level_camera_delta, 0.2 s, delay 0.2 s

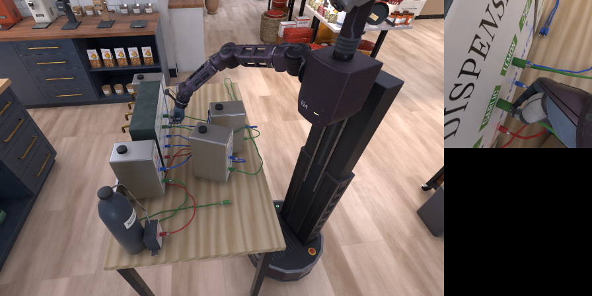R -269 792 940, -43 55 -72, -7 77 63, 0, tips 11 32 104, 14 47 106, 6 38 53, -8 35 47, -18 35 43. Base. Camera 1830, 0 71 70, 100 0 0

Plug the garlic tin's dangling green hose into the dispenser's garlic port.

R497499499500500500501t504521490i504477488m500500502r500500501l500500500 B500500499
